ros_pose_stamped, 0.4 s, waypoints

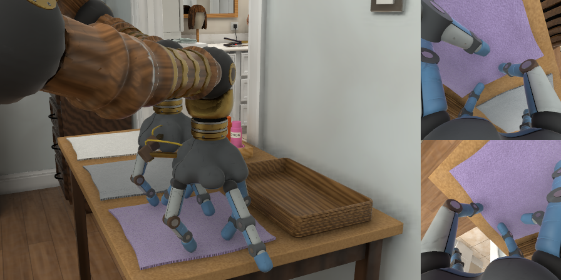R 462 -306 29, -1 0 -100, 98 18 -1, 54, tips 0 -37 179, 146 0 157, 0 37 179, -144 0 160. L 467 -95 28, 0 0 -100, -98 -18 0, 55, tips 0 37 179, 145 0 158, 0 -37 179, -146 0 157. Base. Camera 162 -975 408, 40 88 -27, 91 -41 0
right_pose: {position: {x: 0.4624, y: -0.3061, z: 0.0288}, orientation: {x: -0.639, y: -0.769, z: 0.001, w: 0.003}}
right_gripper: {position: 0.0544}
right_thumb: {thumb_x: 0.0000, thumb_y: -0.0371, thumb_z: 0.1788}
right_index: {index_x: 0.1459, index_y: -0.0003, index_z: 0.1574}
right_middle: {middle_x: 0.0001, middle_y: 0.0369, middle_z: 0.1786}
right_ring: {ring_x: -0.1437, ring_y: 0.0003, ring_z: 0.1596}
left_pose: {position: {x: 0.4667, y: -0.0952, z: 0.0278}, orientation: {x: 0.768, y: -0.641, z: -0.001, w: 0.001}}
left_gripper: {position: 0.0547}
left_thumb: {thumb_x: 0.0000, thumb_y: 0.0373, thumb_z: 0.1789}
left_index: {index_x: 0.1452, index_y: -0.0001, index_z: 0.1584}
left_middle: {middle_x: 0.0002, middle_y: -0.0370, middle_z: 0.1787}
left_ring: {ring_x: -0.1464, ring_y: 0.0000, ring_z: 0.1570}
base: {forward: 0.0000, left: 0.0000, turn_left: 0.000}

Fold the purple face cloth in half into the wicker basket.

right_pose: {position: {x: 0.4624, y: -0.3060, z: 0.0260}, orientation: {x: -0.639, y: -0.769, z: 0.001, w: 0.003}}
right_gripper: {position: 0.0547}
right_thumb: {thumb_x: 0.0000, thumb_y: -0.0373, thumb_z: 0.1779}
right_index: {index_x: 0.1460, index_y: -0.0003, index_z: 0.1573}
right_middle: {middle_x: 0.0001, middle_y: 0.0368, middle_z: 0.1787}
right_ring: {ring_x: -0.1466, ring_y: 0.0003, ring_z: 0.1568}
left_pose: {position: {x: 0.4663, y: -0.0953, z: 0.0227}, orientation: {x: 0.768, y: -0.641, z: 0.001, w: 0.003}}
left_gripper: {position: 0.0550}
left_thumb: {thumb_x: 0.0000, thumb_y: 0.0374, thumb_z: 0.1789}
left_index: {index_x: 0.1461, index_y: -0.0002, index_z: 0.1578}
left_middle: {middle_x: 0.0002, middle_y: -0.0375, middle_z: 0.1788}
left_ring: {ring_x: -0.1471, ring_y: 0.0000, ring_z: 0.1567}
base: {forward: 0.0000, left: 0.0001, turn_left: 0.000}
